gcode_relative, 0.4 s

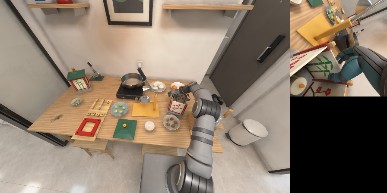R 644 -20 168, 32 -3 -95, 21 98 4, 40, tips 12 13 105, 21 66 105, 5 66 105. Base. Head 6 46. Camera 20 166 788, 69 7 -72, 10 -100 0

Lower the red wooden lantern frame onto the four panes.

G91 G1 X-0.2 Y0.4 Z8.8
